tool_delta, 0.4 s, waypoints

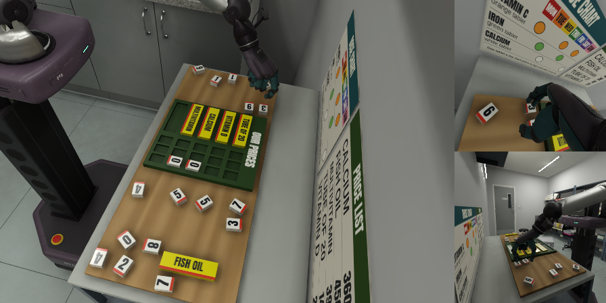R 147 613 721, 0 100 1, 75 1 -67, 47, tips 15 16 124, 24 78 125, 6 78 126, -10 40 66, -21 39 59. Base. Camera 682, 6 79 61, 100 -7 0

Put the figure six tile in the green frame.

R571471512499499532501t500500500i500500500r500500500l500500499 B500500500
